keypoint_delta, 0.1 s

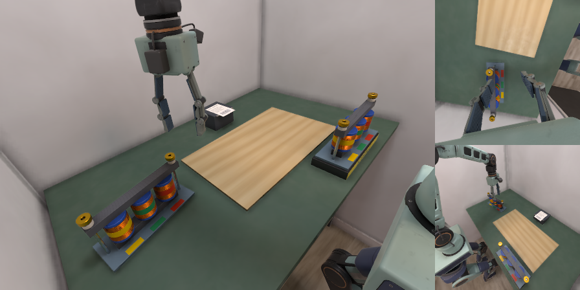R -98 223 413, -1 100 1, 94 1 -35, 72. Base. Camera 1276, -5 57 82, 100 9 0

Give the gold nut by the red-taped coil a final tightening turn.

R524490488485500504519499492 B500500500
